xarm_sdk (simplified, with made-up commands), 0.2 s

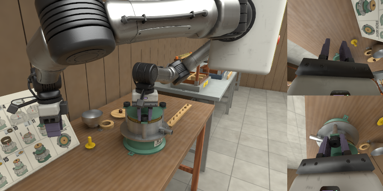R 285 222 179, 1 0 -100, 83 56 1, 29. L 465 484 189, 0 0 -100, 73 -69 0, 30. Base. Camera -71 789 505, 50 -79 -34, -84 -54 1
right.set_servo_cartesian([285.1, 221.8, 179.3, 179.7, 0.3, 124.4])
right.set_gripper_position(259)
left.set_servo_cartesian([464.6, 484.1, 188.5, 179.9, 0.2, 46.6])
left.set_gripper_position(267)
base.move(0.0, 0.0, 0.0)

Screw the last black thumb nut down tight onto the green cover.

right.set_servo_cartesian([286.0, 222.0, 179.3, 179.0, -0.2, 123.7])
right.set_gripper_position(349)
left.set_servo_cartesian([464.9, 484.0, 188.9, 179.9, 0.1, 46.7])
base.move(-0.1, 0.1, 0.0)
